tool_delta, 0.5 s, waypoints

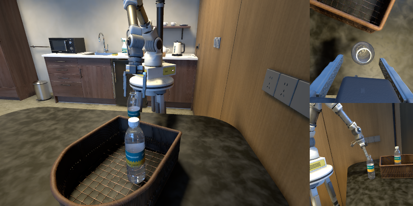R -96 260 730, -4 97 -25, -98 1 18, 80. Camera 1209, 0 38 92, 100 -1 0

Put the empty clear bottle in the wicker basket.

R500501568500500500500
